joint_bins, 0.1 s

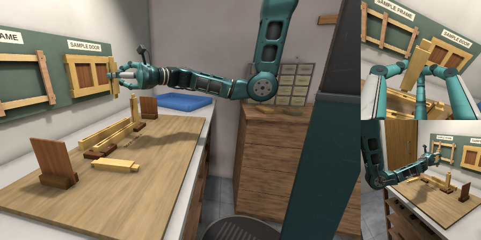R joints -23 -5 108 82 -43 20, 501 272 1077, 89 45 -1, 44 -89 -12, 21, tips 0 -36 153, 9 5 146, -8 5 153. Torso joints 755. Base. Camera -72 597 1118, 61 -72 -32, -76 -65 -1

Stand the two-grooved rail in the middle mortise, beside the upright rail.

128 128 128 128 128 129 11 128 128 128 128 128 128 128 128 128 121 128 128 128
